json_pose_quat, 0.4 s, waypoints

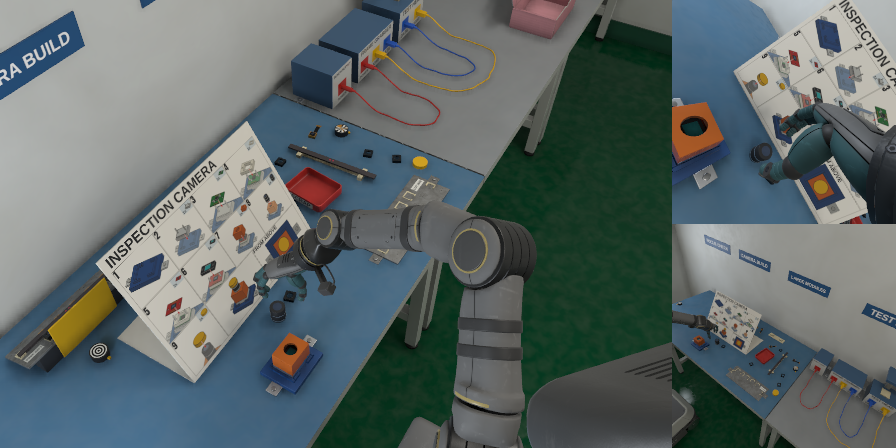R 498 -202 103, 0 0 -100, 93 37 0, 54, tips 13 6 104, 18 72 105, 3 73 105. Base. Camera 51 354 1092, 34 -57 -75, -86 -51 0
{"arm": {"position": [0.498, -0.202, 0.103], "rotation": [0.000, -0.563, -0.826, 0.000], "gripper": 0.054, "thumb": [0.013, 0.006, 0.104], "index": [0.018, 0.072, 0.105], "middle": [0.003, 0.073, 0.105]}, "base": [0.000, 0.000, 0.000]}

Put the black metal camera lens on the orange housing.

{"arm": {"position": [0.516, -0.225, 0.082], "rotation": [0.000, -0.504, -0.864, -0.001], "index": [0.018, 0.073, 0.105]}}
